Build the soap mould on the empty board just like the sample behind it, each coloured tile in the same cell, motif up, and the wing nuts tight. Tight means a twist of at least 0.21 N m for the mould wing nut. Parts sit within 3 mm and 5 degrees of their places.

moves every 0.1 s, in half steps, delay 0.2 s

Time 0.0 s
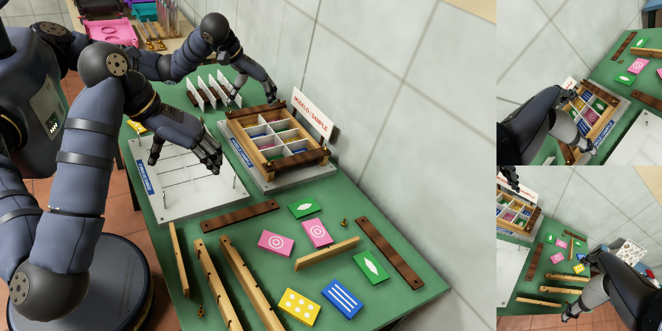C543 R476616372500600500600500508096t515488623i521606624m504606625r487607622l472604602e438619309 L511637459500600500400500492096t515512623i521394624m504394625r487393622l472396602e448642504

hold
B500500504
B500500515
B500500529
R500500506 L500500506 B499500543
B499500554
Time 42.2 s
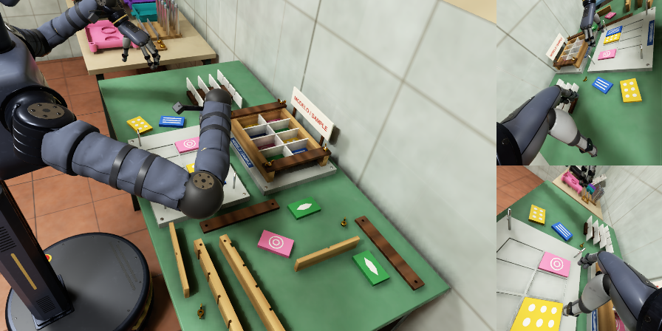C543 R482676467499600501485499599092t515493624i524601625m506600626r490540566l478539560e484632365 L413659545500600500406500533096t515512623i521394624m504394625r487393622l472396602e324651553

R572460453500534500500
R572462453500534500500
R572464453499534499500
R574472454499536499500
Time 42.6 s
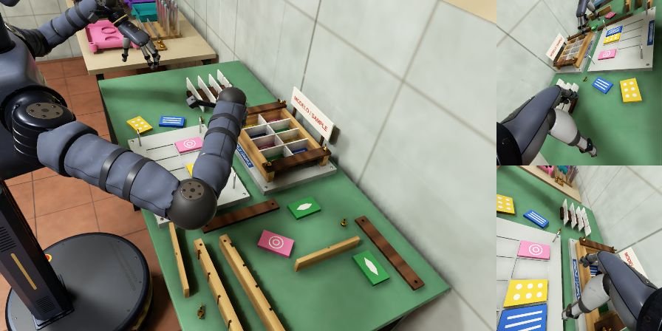C543 R498667456499600501512499599096t515490624i524603625m506603625r490540566l478539560e481628355 L413659545500600500406500533096t515512623i521394624m504394625r487393622l472396602e324651553

R574482454500536500500
R572492453500534500500e491486480
R572498453499534499500
R572502453499536499500
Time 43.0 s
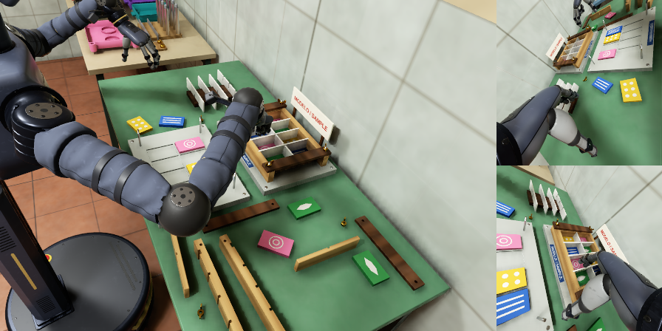C543 R514662445500600501538499592096t515490624i524603625m506603625r490540566l478539560e478625349 L413659545500600500406500533096t515512623i521394624m504394625r487393622l472396602e324651553

R572508453500536500500
R571522454500534500500
R568538454499534499500
R565556457499532499500
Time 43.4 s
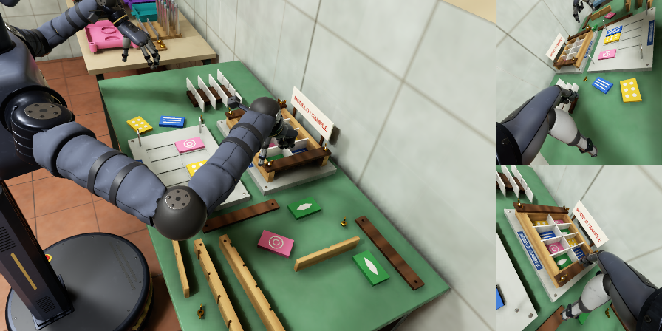C543 R530663435500600501562500579096t515490624i524603625m506603625r490540566l478539560e477623346 L413659545500600500406500533096t515512623i521394624m504394625r487393622l472396602e324652553

R563566460499530499500
R560572460500530500500
R558570462500528500500
R550560468500524497500
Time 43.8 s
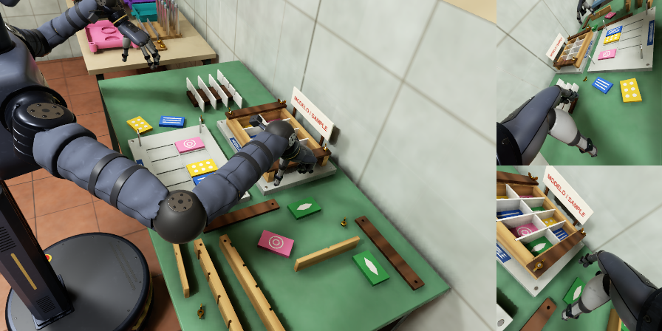C543 R545676425500600500579500561096t515490624i524603625m506603625r490540566l478539560e477626346 L413659545500600500406500533096t515512623i521394624m504394625r487393622l472396602e324652553

R540550475500520497500e506508514
R526536484499514499500
R515520490499508499500
R507512496
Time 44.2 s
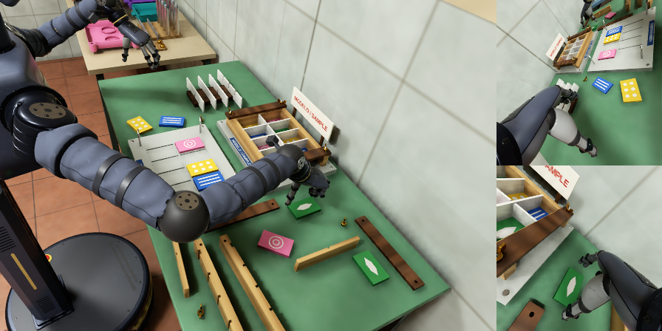C543 R555689418500600500588500547096t515490624i524603625m506603625r490540566l478539560e478630349 L413659545500600500406500533096t515512623i521394624m504394625r487393622l472396602e323651553

hold
hold
hold
hold
R499514499501500501500
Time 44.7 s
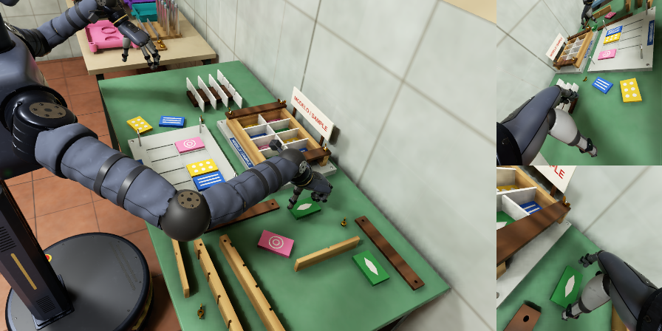C543 R557691417500600499589500545096t515490624i524603625m506603625r490540566l478539560e478631351 L413659545500600500406500533096t515512623i521394624m504394625r487393622l472396602e323651553

R499528501
R499530501
R500524500
R500516500
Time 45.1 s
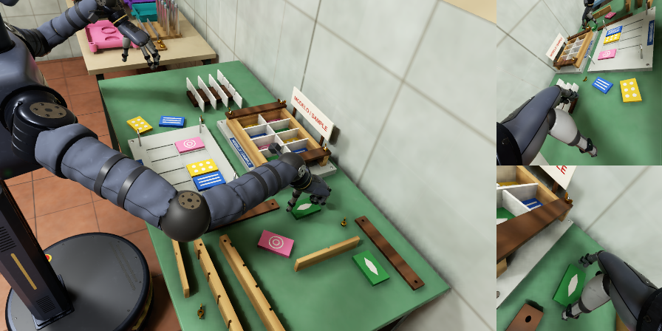C543 R556695418500600500589500545096t515490624i524603625m506603625r490540566l478539560e478632351 L413659545500600500406500533096t515512623i521394624m504394625r487393622l472396602e323651553

R500510500
hold
R500502500
Rt500507501i500494501m500496500
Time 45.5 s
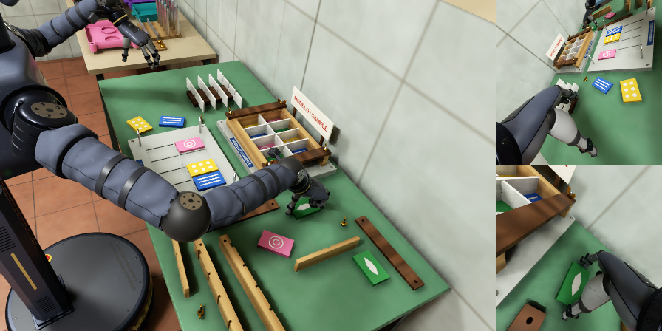C543 R557698418500600500589500545096t515490624i524603625m506603625r490540566l478539560e478633352 L413659545500600500406500533096t515512623i521394624m504394625r487393622l472396602e323651553

Rt500508501i500493501m500489500
hold
Rt500504500i500499500m500495500
Rt500515502i500495501m500495500r500500499l501500499
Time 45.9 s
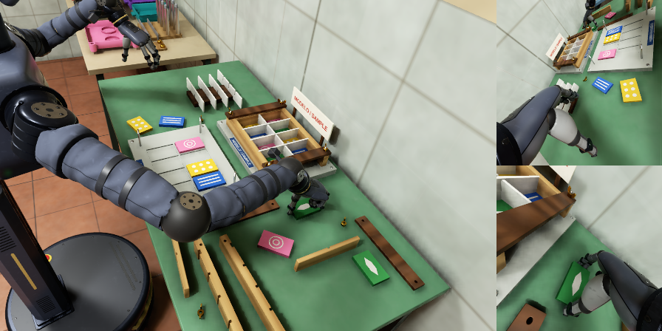C543 R557698418500600500589500545086t515496624i524597626m506597625r490540566l478539560e478633352 L413659545500600500406500533096t515512623i521394624m504394625r487393622l472396602e323651553

Rt501532501i499487502m500488500r500500497l501500497
Rt502544497i499480501m500480498
Ri499479501m500479498r500500497l501500497
Rm499478498r500500497
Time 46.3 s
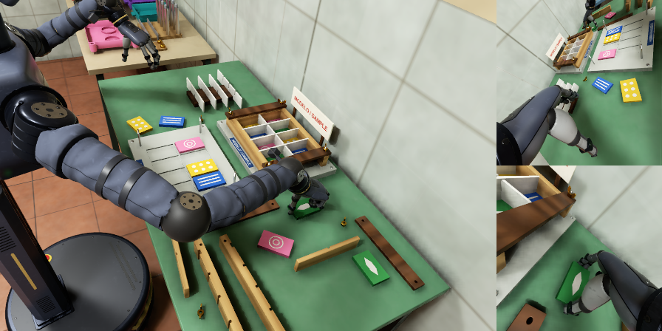C543 R557698418500600500589500545082t515499625i523597626m506597625r490540564l479540558e478633352 L413659545500600500406500533096t515512623i521394624m504394625r487393622l472396602e323651553

Rl500500498
Rr500500497l500500498
R499498499
R499492499r500501497l500501498
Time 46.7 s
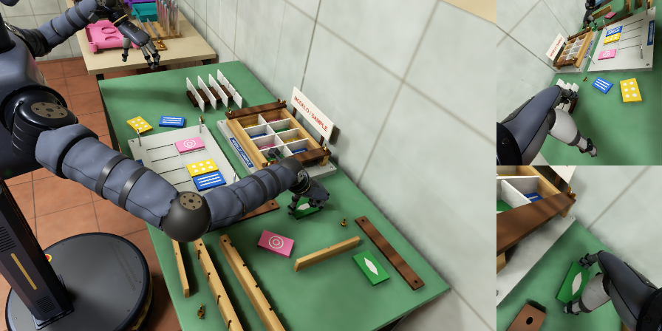C543 R557698418500600500589500545082t515499625i524596626m506596625r490540561l479540555e478633352 L413659545500600500406500533096t515512623i521394624m504394625r487393622l472396602e323651553

R499484501
R494472503
R490462504t501541496r500501498l500501498
R483452509
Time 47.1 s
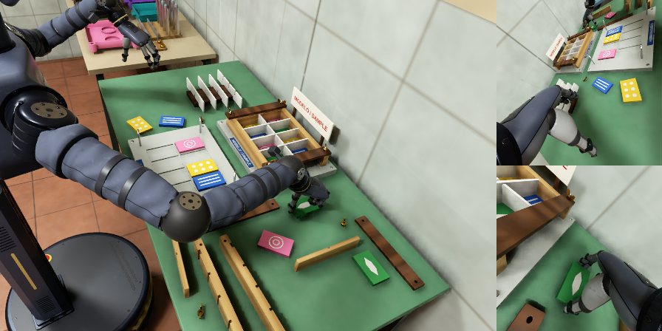C543 R556696418500600500589500545082t515499625i523596626m506596625r490540558l478541553e478633351 L413659545500600500406500533096t515512623i521394624m504394625r487393622l472396602e323651553

R471442516
R455434524r500502499
R446426528500502500500
R443422531
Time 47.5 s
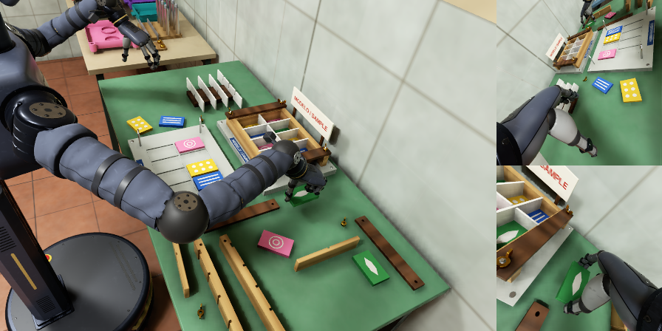C543 R551684420500600500589500545082t515500625i523596626m506596625r490541556l478542551e477630349 L413659545500600500406500533096t515512623i521394624m504394625r487393622l472396602e323651553

R441424533
R436434536
R427448539e504480504
R419468545
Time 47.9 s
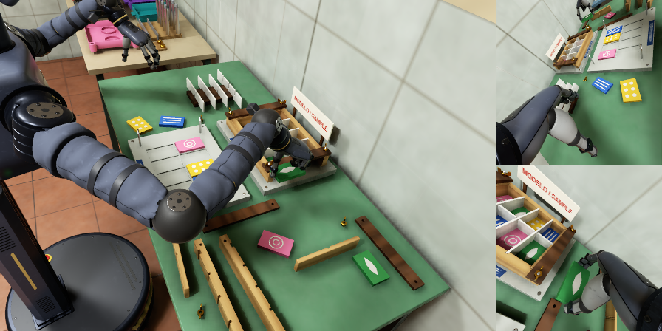C543 R538668428501600500590499544082t515500625i523596626m506596625r490543556l478542551e476625346 L413659545500600500406500533096t515512623i521394624m504394625r487393622l472396602e323651553

R414486547
R412496549
R412502546
R415514546500502500500
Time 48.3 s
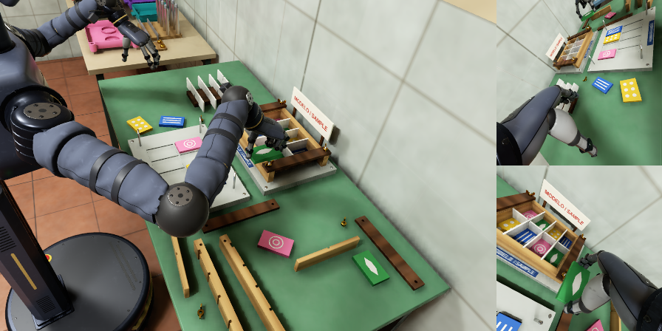C543 R520662437500600500590500544082t515500625i523596626m506596625r490543556l478542551e478623348 L413659545500600500406500533096t515512623i521394624m504394625r487393622l472396602e324651553

R415526546
R419538545e517516543
R422546542e515520548
R422548542500500503500e516524553
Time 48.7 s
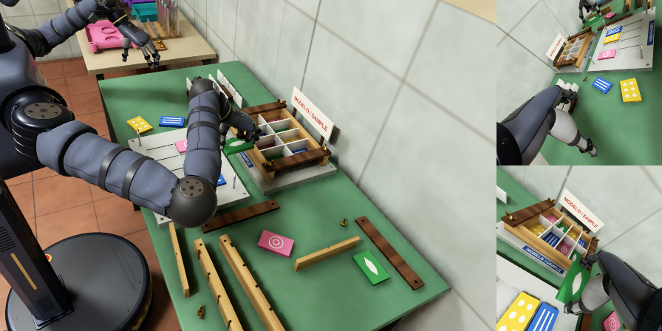C543 R501666448501600500590499543082t515500625i523596626m506596625r490543556l478542551e481626355 L413659545500600500406500533096t515512623i521394624m504394625r487393622l472396602e324651553

R422548542
R422546542
R425546542
R441546533
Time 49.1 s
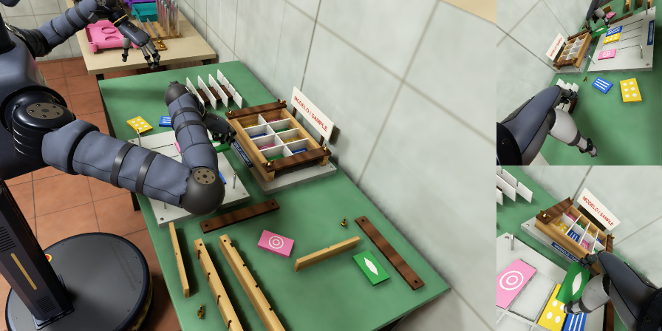C543 R484677457500600500590500543082t515500625i523596626m506596625r490543556l478542551e484631366 L413659545500600500406500533096t515512623i521394624m504394625r487393622l472396602e324652553

R461544521
R479534510500502500500
R490524504
R496512502
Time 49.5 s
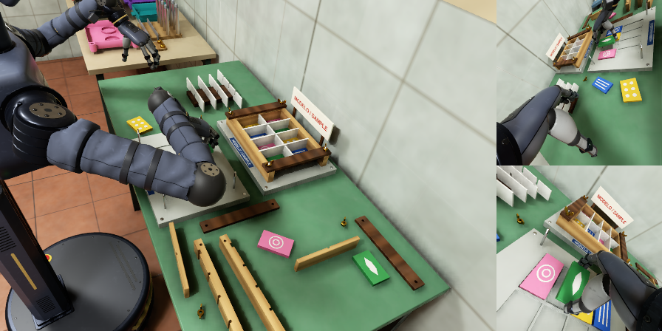C543 R472687464500600500590500543082t515500625i523596626m506596625r490543556l478542551e485639378 L413659545500600500406500533096t515512623i521394624m504394625r487393622l472396602e324651553

hold
hold
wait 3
R499506499
R499514499501498501500
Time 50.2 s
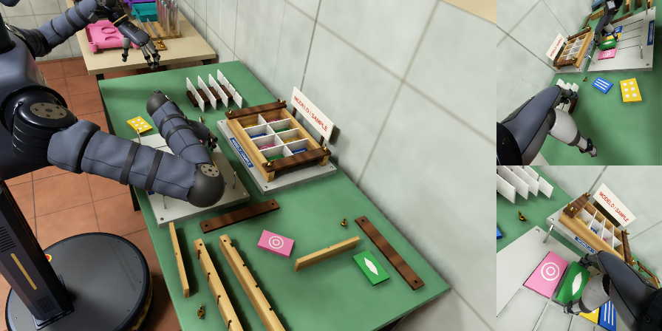C543 R471689464500600500591500542082t515500625i523596626m506596625r490543556l478542551e484641380 L413659545500600500406500533096t515512623i521394624m504394625r487393622l472396602e324651553

R500516497
R500512497e499496501
R500510500e500498503
R499508501t501531499i499484501m500484499
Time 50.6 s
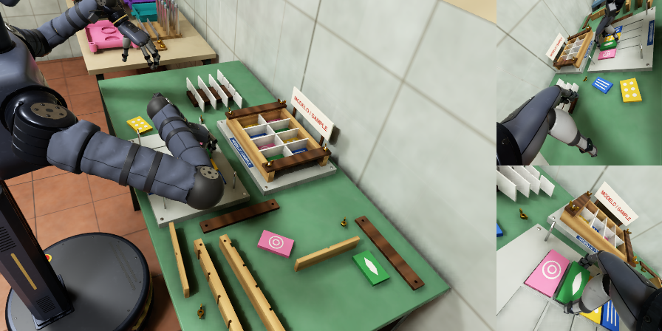C543 R471691464499600501590501543082t515500625i523596626m506596625r490543556l478542551e484642379 L413659545500600500406500533096t515512623i521394624m504394625r487393622l472396602e324652553

R499506501t500510501i500495501m500494500
Rt500499500i500501500m500501500
Rt500498500i500502500m500502500
Rt500498500i500503500m500504500
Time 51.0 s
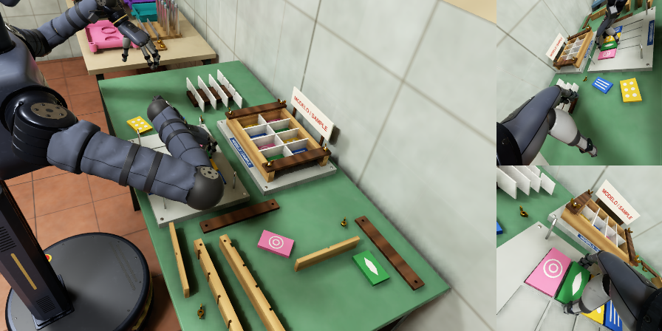C543 R471693464499600501590500543083t515499625i523596626m506596625r490543556l478542551e484643379 L413659545500600500406500533096t515512623i521394624m504394625r487393622l472396602e324652553

Ri500503500
Ri500501500
Rm500502500
Ri500499500m500502500
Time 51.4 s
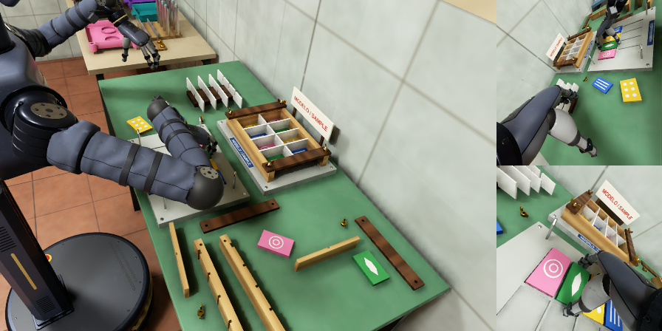C543 R471693464499600501590500543089t515495625i524600626m506599625r490543556l478542551e484643379 L413659545500600500406500533096t515512623i521394624m504394625r487393622l472396602e324652553

hold
Rm500502500
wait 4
R500502497
Rm500501501
hold
Rm499500501
hold
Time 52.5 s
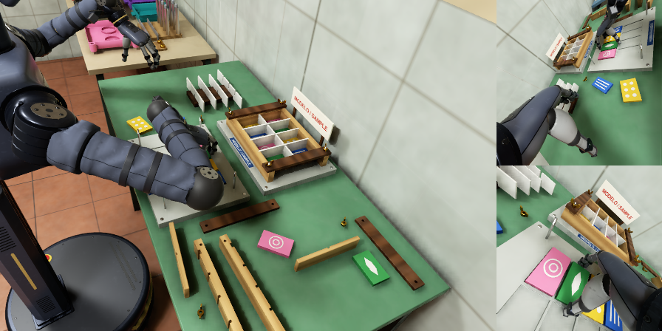C543 R471693464499600501590500543091t515495625i524599626m506602625r490543556l478542551e484643379 L413659545500600500406500533096t515512623i521394624m504394625r487393622l472396602e324652553

R501498499m499499500
R504478496
R508452488t500499500m500501500r500500501l500500501
R523438464t500498500i500501500m501501500r500498504l500499504
R541436440t500503500i500497500m501497500r500497510l501497509
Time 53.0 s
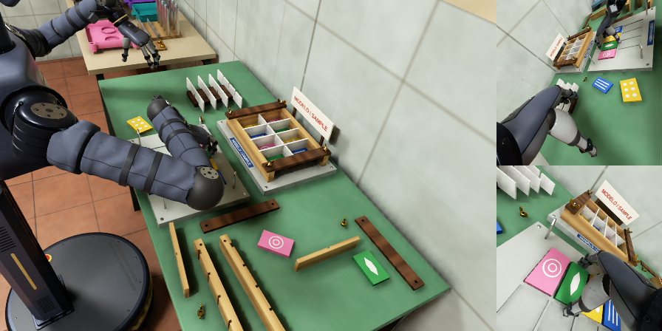C543 R472691463499600501590500543090t515495625i524599626m505601626r490543556l478542551e484642378 L413659545500600500406500533096t515512623i521394624m504394625r487393622l472396602e324652553

R550438424t500511500i500489500m500489500e485448406
R552444419e476444397
R553446421t500505500i500496500m500495500
R553448421t500508500i500498500m500496499r500501499l500501499
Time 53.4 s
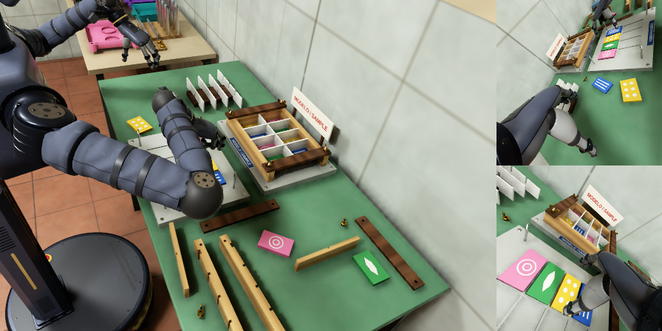C543 R479677451499600501590500543082t515499625i523595626m506597626r490540564l479539559e483632363 L413659545500600500406500533096t515512623i521394624m504394625r487393622l472396602e324651553

R555456419499502499500t500501499i500499499r500501500l500501500
R556466415t500501499i500498499m500496499r500500501
R560482411t500505500i500498500m500496500r500500501
R561498409t500499500i500499500m500499500
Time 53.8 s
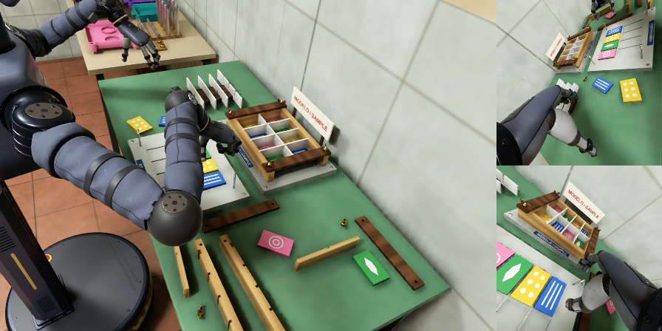C543 R491666433499600501591500542066t515508625i523588626m506590625r490541565l479539559e474623341 L413659545500600500406500533096t515512623i521394624m504394625r487393622l472396602e324652553

R559510409
R559518409
R560520411
R560520411
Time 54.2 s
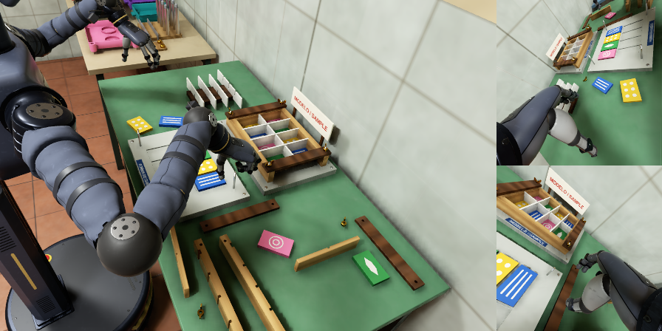C543 R504665413499600500591500542065t515508624i523587625m506587625r490540566l479539560e459618325 L413659545500600500406500533096t515512623i521394624m504394625r487393622l472396602e324652553

R560520411
R559522412
R557522411
R560520411499502499500e487504490
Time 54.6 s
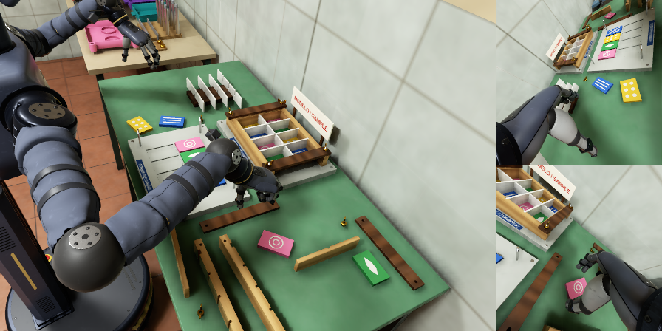C543 R516669396499600500591500542066t515506624i523587625m506588625r490540566l479539560e449614317 L413659545500600500406500533096t515512623i521394624m504394625r487393622l472396602e324652553

R560520411e494506497
R559520412
R559522409
R559522412
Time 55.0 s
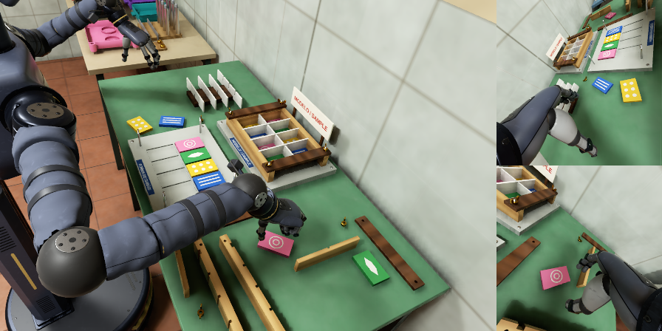C543 R529674376500600500591500542066t515506624i523587625m506588625r490540566l479539560e445614315 L413659545501600500406500533096t515512623i521394624m504394625r487393622l472396602e324651553

R557532414
R554540417
R548538429
R537532444
